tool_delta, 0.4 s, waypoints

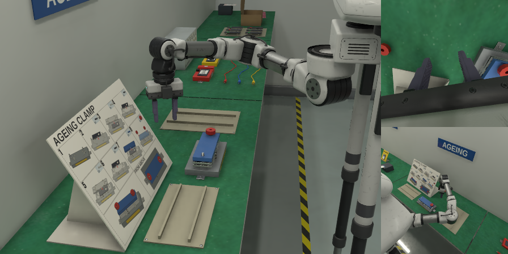R -90 555 1354, 0 100 -1, 96 0 28, 50. Base. Camera 657, -1 40 92, 100 2 0

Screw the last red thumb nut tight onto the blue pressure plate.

R516388504501500417500 B500500500
